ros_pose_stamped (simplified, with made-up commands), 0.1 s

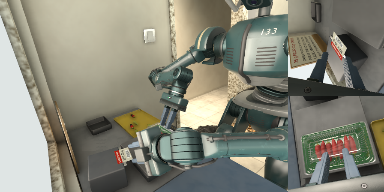R 429 -136 106, 50 0 -86, -1 -100 0, 26. L 619 -45 121, 19 -85 -50, 11 52 -85, 32. Base. Camera 780 341 438, -47 -82 -32, -84 52 -12
right_pose: {position: {x: 0.4289, y: -0.1357, z: 0.1060}, orientation: {x: 0.965, y: -0.007, z: 0.262, w: 0.000}}
right_gripper: {position: 0.0263}
left_pose: {position: {x: 0.6186, y: -0.0447, z: 0.1208}, orientation: {x: 0.004, y: 0.865, z: -0.490, w: 0.110}}
left_gripper: {position: 0.0317}
base: {forward: 0.0000, left: 0.0000, turn_left: 0.000}

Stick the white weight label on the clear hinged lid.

right_pose: {position: {x: 0.4290, y: -0.1357, z: 0.1020}, orientation: {x: 0.966, y: -0.006, z: 0.258, w: 0.000}}
right_gripper: {position: 0.0262}
left_pose: {position: {x: 0.6197, y: -0.0476, z: 0.1128}, orientation: {x: 0.000, y: 0.865, z: -0.490, w: 0.112}}
